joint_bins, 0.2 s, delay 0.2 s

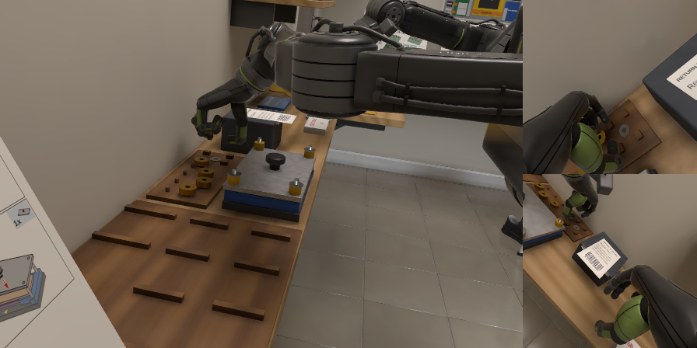R joints 122 96 -111 127 82 -65 18, 384 -365 113, 0 0 -100, 97 26 0, 43, tips 15 18 125, 24 75 126, 6 76 125, -10 40 66, -22 39 60. L joints 85 -7 -89 66 50 -76 72, 561 -139 44, 0 0 -100, -99 10 0, 15, tips 16 -25 106, 17 -67 107, 6 -44 73, -10 -40 65, -21 -39 59. Torso joints 333. Base. Camera 330 717 327, 15 -92 -35, -98 -20 10

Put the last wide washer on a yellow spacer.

128 128 128 128 128 128 128 113 128 128 128 128 128 128 128 128 128 128 128 128 128 128 128 126 125 127 122 127 131 126 43 128 128 128 128 128 128 128 128 128 128 128 128 128 128 128 128 128 128 128
